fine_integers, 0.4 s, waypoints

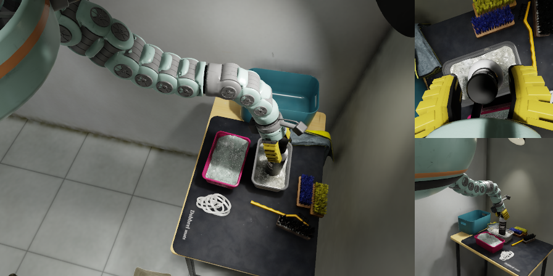R 640 -334 169, 25 -35 -90, -81 -59 0, 54. Camera 233 -623 965, 27 45 -85, 86 -51 0
63955,-33385,16873,25673,-13082,5769,5358

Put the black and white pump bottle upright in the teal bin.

64018,-33420,16901,25673,-13079,5775,1368
